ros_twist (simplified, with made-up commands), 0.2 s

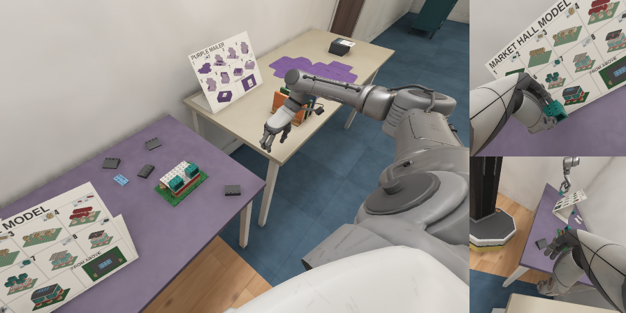R 540 -498 164, 0 0 -100, 0 100 0, 57, tips 13 14 134, 25 87 136, 7 88 135, -11 43 71. L 443 391 140, 0 0 -100, -99 -13 0, 26, tips 15 -29 134, 25 -71 136, 7 -71 135, -11 -46 60. Base. Camera 120 -42 779, 55 -36 -75, -54 -84 0

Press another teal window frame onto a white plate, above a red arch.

right_twist: {linear: {x: 0.000, y: 0.000, z: 0.000}, angular: {x: 0.00, y: 0.00, z: 0.00}}
right_gripper: {position: 0.057}
right_thumb: {thumb_x: 0.000, thumb_y: 0.000, thumb_z: 0.000}
right_index: {index_x: 0.000, index_y: 0.000, index_z: 0.000}
right_middle: {middle_x: 0.000, middle_y: 0.000, middle_z: 0.000}
right_ring: {ring_x: 0.000, ring_y: 0.000, ring_z: 0.000}
left_twist: {linear: {x: 0.001, y: -0.240, z: 0.007}, angular: {x: 0.00, y: -0.01, z: 0.04}}
left_gripper: {position: 0.011}
left_thumb: {thumb_x: -0.009, thumb_y: -0.002, thumb_z: -0.001}
left_index: {index_x: 0.000, index_y: 0.000, index_z: 0.000}
left_middle: {middle_x: 0.000, middle_y: 0.000, middle_z: 0.000}
left_ring: {ring_x: 0.000, ring_y: 0.000, ring_z: 0.000}
cmd_vel: {linear: {x: 0.000, y: 0.000}, angular: {z: 0.00}}
